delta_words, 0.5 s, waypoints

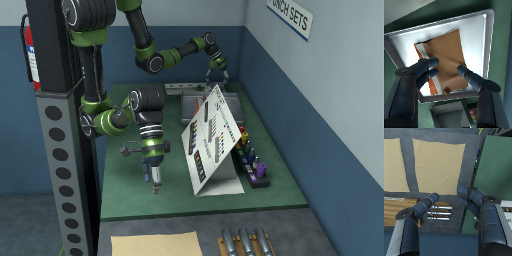R -78 700 842, 0 100 0, -29 0 96, 34, tips 0 -26 146, 12 25 147, -12 25 147. L 165 854 1836, 0 100 -1, 96 0 -28, 34, tips 0 26 145, 12 -25 147, -12 -25 147. Base. Camera 1798, 2 52 85, 100 -4 0

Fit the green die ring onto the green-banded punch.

R right 0 open 1t500500500i500500500m500500500 L left 77 down 50 away 157 ccw 37 open 1t500500500i500499499m500500500 B500500500
